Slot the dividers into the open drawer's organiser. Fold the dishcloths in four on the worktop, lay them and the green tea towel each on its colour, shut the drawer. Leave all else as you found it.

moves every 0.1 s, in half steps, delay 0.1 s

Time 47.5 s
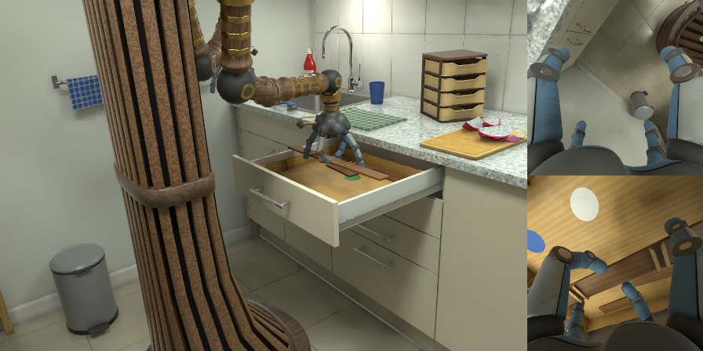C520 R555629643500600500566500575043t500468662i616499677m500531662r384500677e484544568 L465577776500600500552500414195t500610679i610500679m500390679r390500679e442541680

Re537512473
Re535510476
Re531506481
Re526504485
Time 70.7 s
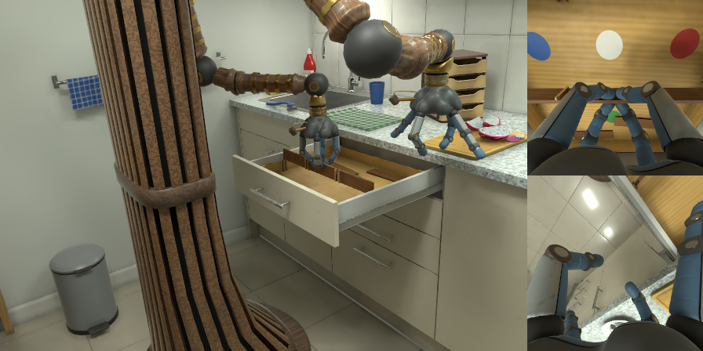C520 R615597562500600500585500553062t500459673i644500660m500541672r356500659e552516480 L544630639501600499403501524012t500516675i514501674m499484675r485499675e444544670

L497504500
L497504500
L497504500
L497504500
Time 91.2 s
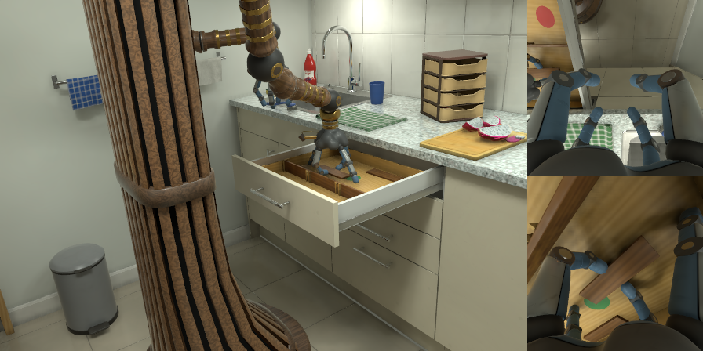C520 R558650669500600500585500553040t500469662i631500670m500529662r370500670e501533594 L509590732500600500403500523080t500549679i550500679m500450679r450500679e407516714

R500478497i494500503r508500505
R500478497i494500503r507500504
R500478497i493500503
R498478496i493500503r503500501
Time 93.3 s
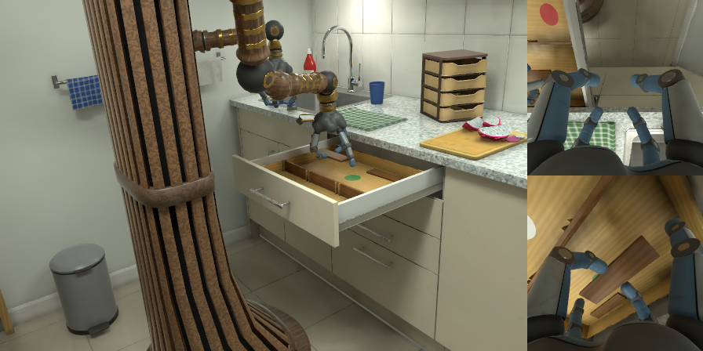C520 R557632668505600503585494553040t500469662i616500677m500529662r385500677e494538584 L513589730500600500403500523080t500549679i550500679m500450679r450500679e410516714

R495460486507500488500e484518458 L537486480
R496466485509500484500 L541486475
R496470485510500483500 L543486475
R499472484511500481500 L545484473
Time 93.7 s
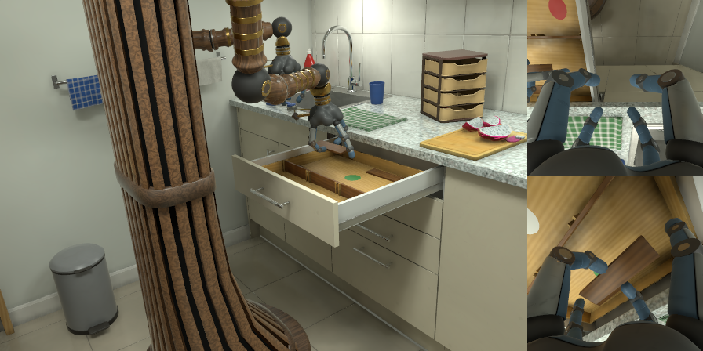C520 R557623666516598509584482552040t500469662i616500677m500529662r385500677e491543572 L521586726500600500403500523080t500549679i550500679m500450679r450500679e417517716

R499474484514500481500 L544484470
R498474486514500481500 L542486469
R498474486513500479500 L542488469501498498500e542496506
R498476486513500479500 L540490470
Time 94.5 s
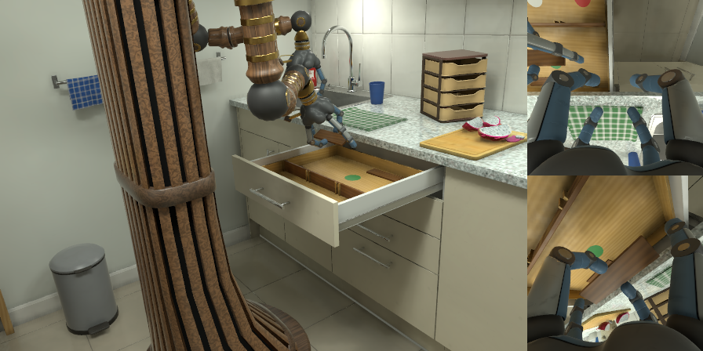C520 R557612661546584528572446544040t500469662i616500677m500529662r385500677e503549539 L541582712500600500403500523080t500549679i550500679m500450679r450500679e437517717

R499482487513500479500 L528496461
R497482488513498479500 L528496458
R498482486513498479500e510498465 L526498457
R499482487514500481500 L528498456
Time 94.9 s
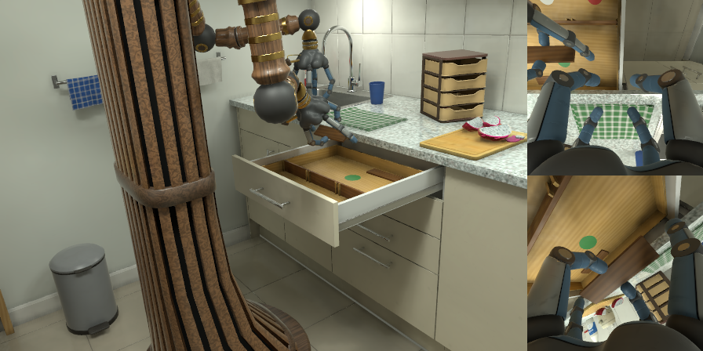C520 R557608659557575535563433540040t500469662i616500677m500529662r385500677e506548532 L546581705500600500403500522080t500549679i550500679m500450679r450500679e442518715

R499484487514500481500 L528498456
R498486489513500479500 L526498457
R501488488513500479500 L525498456
R501488488513500479500 L526498455
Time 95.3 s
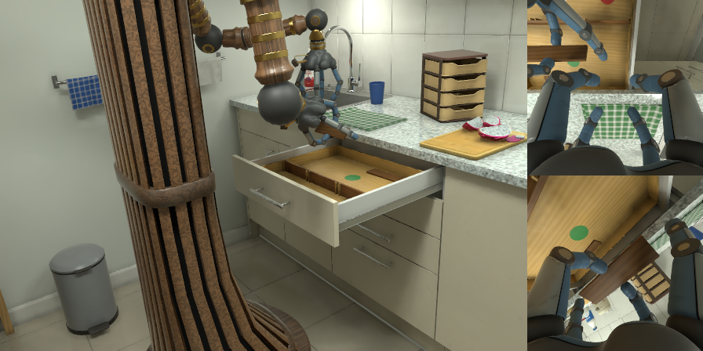C520 R558604657568560542551420531040t500469662i616500677m500529662r385500677e508548524 L553581695500600500403500523080t500549679i550500679m500450679r450500679e451520712

R499488487513500479500 L528498456e539498494
R498488489513500479500 L528498456
R501490488513500479500 L528498456
R500492490513500479500 L526498455500500500500
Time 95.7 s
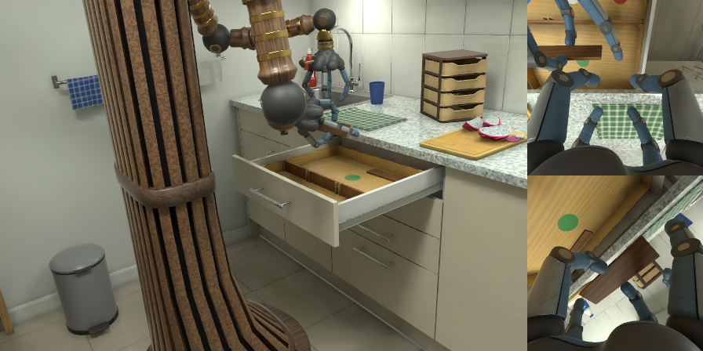C520 R558601655575546547539411524040t500469662i616500677m500529662r385500677e510547521 L559581687500600500403500522080t500549679i550500679m500450679r450500679e456520711

R500492490514500481500 L526500455
R501494488514500481500e490500497 L528500456
R500496490513500479500 L527498453
R502496491513500479500 L527498453
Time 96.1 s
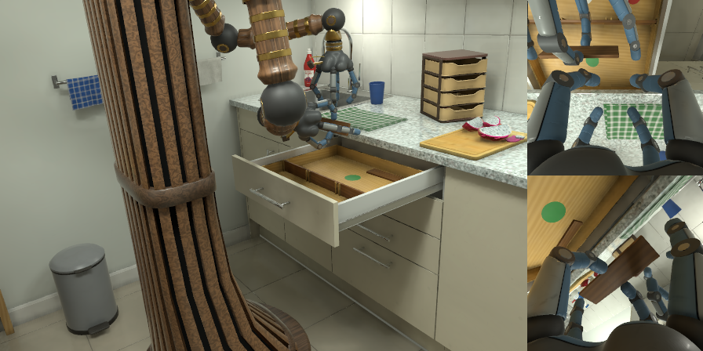C520 R559600654581530550526405515040t500469662i616500677m500529662r385500677e510547519 L565581677500600500403500522080t500549679i550500679m500450679r450500679e464520707

R500496493513500479500 L526498455
R500496493511500481500 L524498458e535492489
R500498493510500483500 L521498461
R502500494509500484500 L518498469
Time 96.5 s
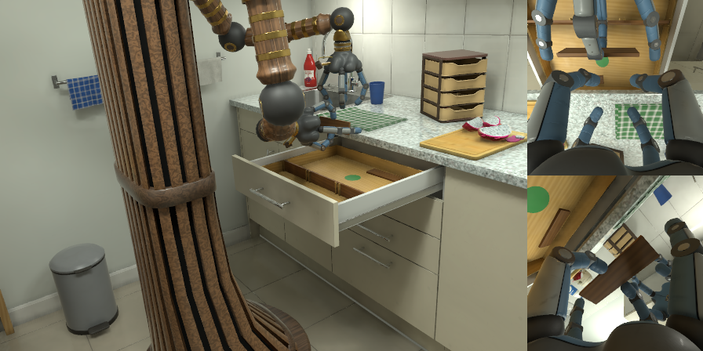C520 R559598653584513552511401507040t500469662i616500677m500529662r385500677e509547521 L570581668500600500403500522080t500549679i550500679m500450679r450500679e472519704

R502500494508500489500 L515498473
R499500494507500490500 L512498477
R498500496504500491500 L509498482
R500498497 L507498488
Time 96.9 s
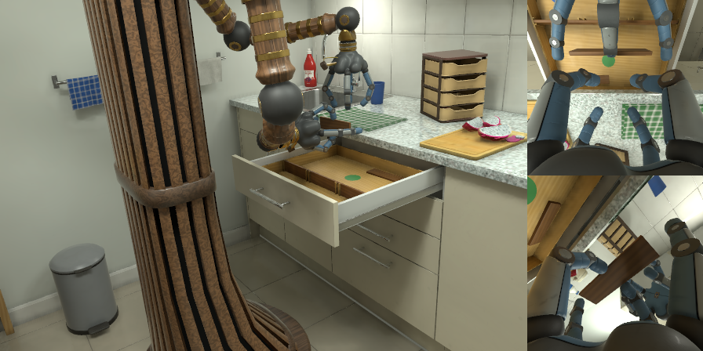C520 R559598652585502553502400501040t500469662i616500677m500529662r385500677e508547523 L574581662500600500403500522080t500549679i550500679m500450679r450500679e477519701

R500498497501500498500 L503498492
hold
hold
hold
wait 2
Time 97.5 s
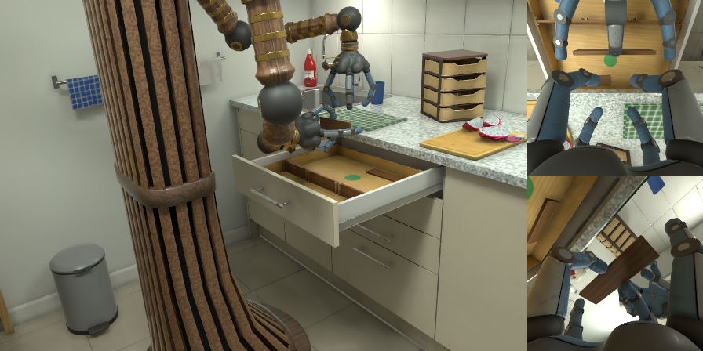C520 R560598652585501553501400500040t500469662i616500677m500529662r385500677e508548523 L575581661500600500403500522080t500549679i550500679m500450679r450500679e478518700

R499498502 L497500500
hold
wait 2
L497500498
L494500495
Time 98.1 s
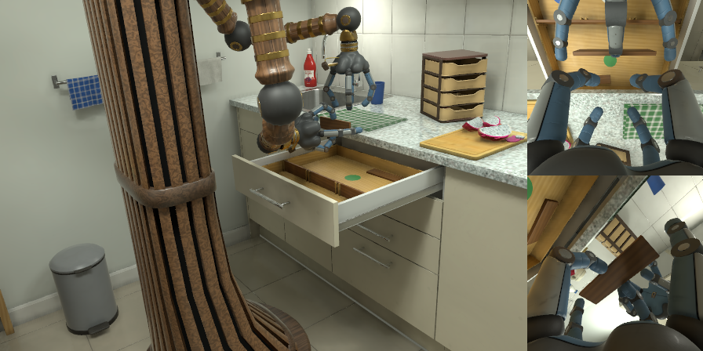C520 R560598652585501553501400500040t500469662i616500677m500529662r385500677e508548524 L574581661500600500403500522080t500549679i550500679m500450679r450500679e478519700

L490502493
R497498498501500498500 L484506491
L481508489
R498500499 L479508485
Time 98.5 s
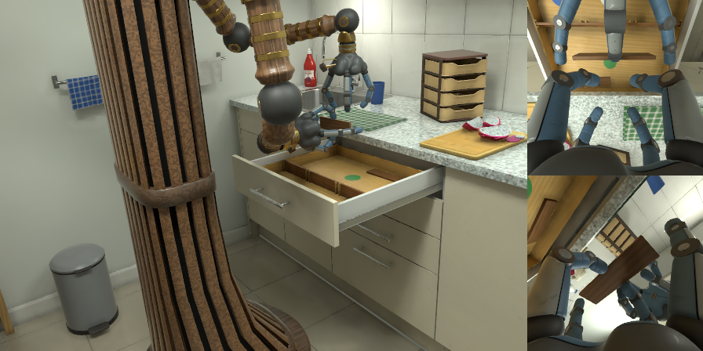C520 R559598652585500553500400500040t500469662i616500677m500529662r385500677e508548524 L572583660500600500403500522080t500549679i550500679m500450679r450500679e477520700

L479508485
L478508486
L476508485
L476506485e490506500
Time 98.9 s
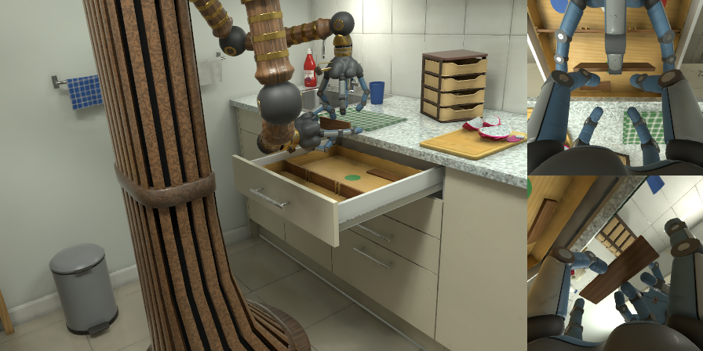C520 R560598652585500553500400500040t500469662i616500677m500529662r385500677e508548524 L568585657500600500403500522080t500549679i550500679m500450679r450500679e473523699

L476506485502502501500
L476506485
L476506485500500500500
L479506485t500497500i498500500m500503500r502500500
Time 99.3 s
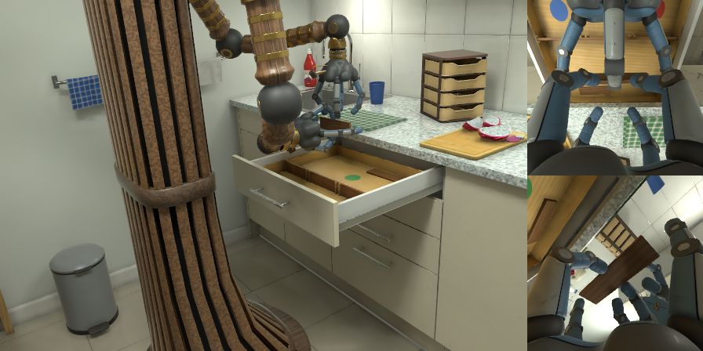C520 R560598652585500553500400500040t500469662i616500677m500529662r385500677e508548524 L563586654500600501403500523080t500549679i550500679m500450679r450500679e470524698

L484510488t500495500i496500500m500505500r504500500
L486514492t500495500i496500500r504500500
L488518493t500495500i496500500m500505500r504500500
L492522494t500496500i496500500m500505500r504500500
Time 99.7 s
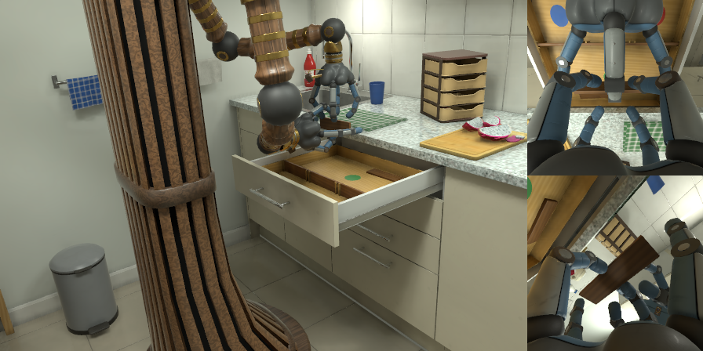C520 R560598652585500553500400500040t500469662i616500677m500529662r385500677e508548524 L560589652500600500403500523070t500544679i546500679m500455679r454500679e466527697

L494522495i496500500r504500500
L494520495i499500500m500501500r501500500
L495514496t500495498i494500498m500507498r506500498
L498506499t500499500i498500500m500501500r501500500
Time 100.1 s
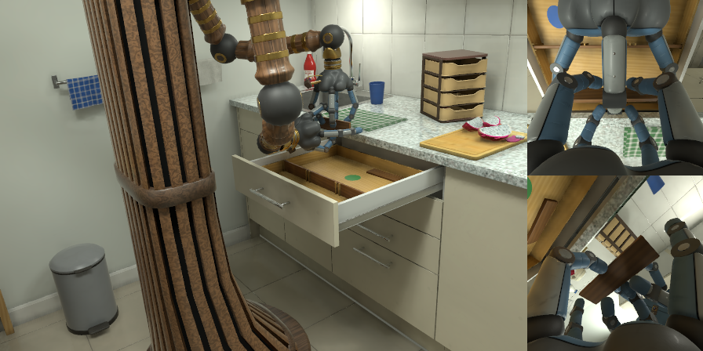C520 R560598652585500553500400500040t500469662i616500677m500529662r385500677e508548524 L558594651500600500403500523063t500541679i543500678m500459679r457500678e464528695

Lt500498499i497500499m500504499r503500499
Lt500502501i501500501m500498501r500500501
Lt500502501r500500501
hold
Lt500498500i498500500m500502500r501500500
Lt500492500i493500500m500508500r507500500
Lt500488500i489500500m500512500r512500500
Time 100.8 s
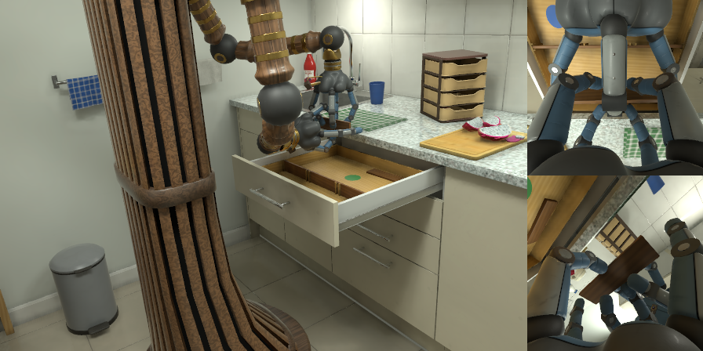C520 R560598652585500553500400500040t500469662i616500677m500529662r385500677e508548524 L559594651500600500403500523060t500540679i541500679m500461679r460500679e464528695

L498500499t500488500i489500500m500512500r512500500
Lt500495500i490500500m500505500r507500500
Lt500496500i495500500m500505500r505500500
Lt500499499i499500499m500502499r501500499
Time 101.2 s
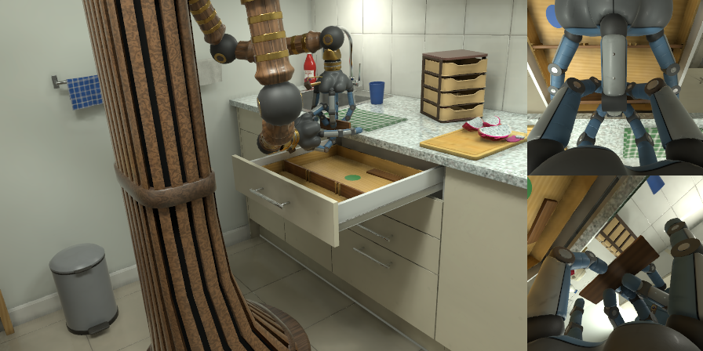C520 R560598652585500553500400500040t500469662i616500677m500529662r385500677e508548524 L559595651500600500403500523035t500527679i529500679m500473679r471500679e464529695

Lt500494498i494500497m500508497r507500497
Ri499500500m501494498 Lt500498500i498500500m500502500r502500500
Lt500497501i498500501m500503501r503500501
Lt500497501i498500501m500502501r502500501
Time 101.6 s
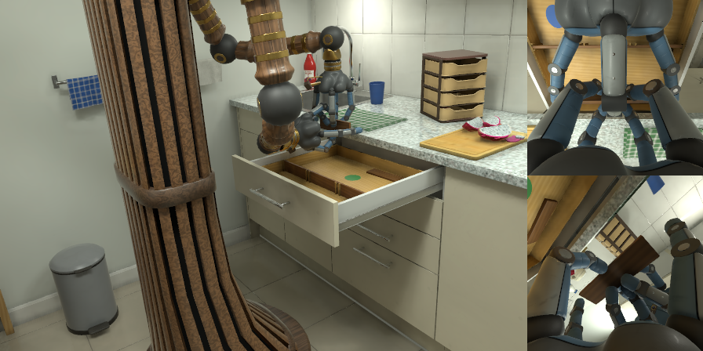C520 R560598652585500553500400500040t500469662i616500677m500529662r385500677e508548524 L559595651500600500403500523025t500523678i524500677m500478677r476500677e464529695

Lt500496500i496500500m500504500r504500500
Lt500495500i496500500m500505500r505500500
Lt500495500i496500500m500505500r504500500
Lt500495500i496500500m500505500r505500500
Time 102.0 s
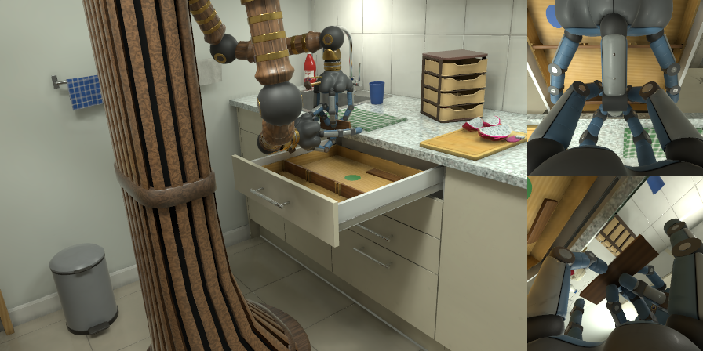C520 R560598652585500553500400500040t500469662i615500677m501529663r385500677e508548524 L559595651500600500403500523019t500519679i521500678m500480679r479500679e464529695

Lt500497500i496500500m501500500r501500500
Lt500501499i495500500
Lt500501499i495500500
Lt500496498i497500498m501506497r506501497
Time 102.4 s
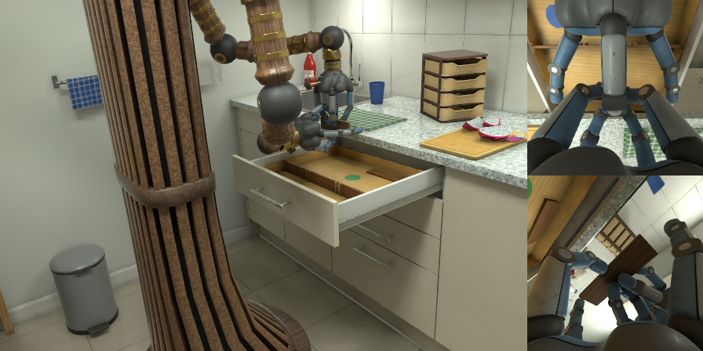C520 R560598652585500553500400500040t500469662i615500677m501529663r385500677e508548524 L559595652500600500403500523015t500516679i517500679m499481680r481499679e464529695

Lt500489495i488499492m501515492r515501492
Rm499494496 Lt500484492i481499487m501523487r522501487
R498498499 Lt500484491i480498487m501524486r523502486
Lm503521487r521504488
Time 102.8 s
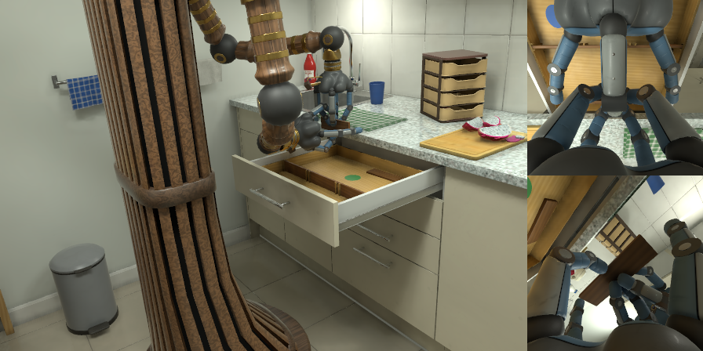C520 R560598652585500553500400500040t500469662i615500677m500529663r385500677e508548524 L558595652500600500403500523008t500513678i513502677m498485678r485497677e464529695

Lr520505488
Li483496489r519506488
Lm504521487
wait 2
Rt500502499m500497498 Lt500485491i483495489r519507488
Rt500499500m500499500
Rm500501500
Rt500498500m500501500 Li483494490m505521487r519508488
Rm500502500
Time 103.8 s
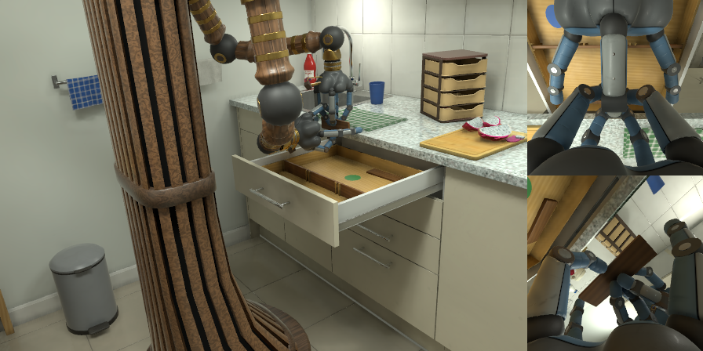C520 R559598652585500553500400500043t500468662i615500677m500530663r385500677e508548524 L559595652500600500403500523007t500513678i513502676m498486678r485497677e464529695

Rt500498502i502500499m500503500r498500499 Li484494490m506521487r519509488
Rt500494509i514500493m500510509r487500493
Rt500493509i521500489r483500491
Rt500494507i520500488r479500487 Lt500484490i484493490r519510488
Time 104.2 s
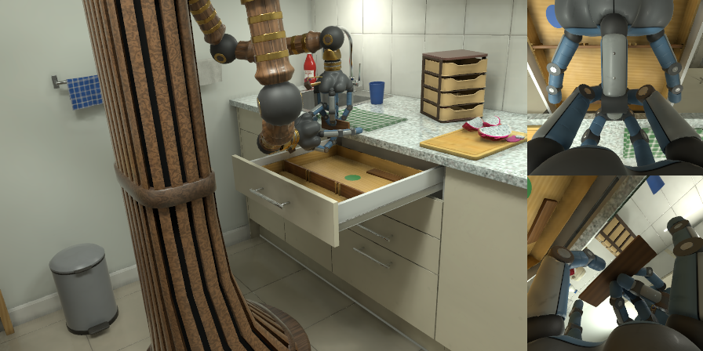C520 R560598652585500553500400500058t500461670i628500671m500539670r374500671e508548524 L559595651500600500403500523007t500513678i513502677m498486678r485497677e464529695

Rt500495504i514500490r487500491
Rt500499501i505500495r490500493
Ri505500495r494500495 Li484492490m507521487r519511488
Rt500502498i505500496r495500496
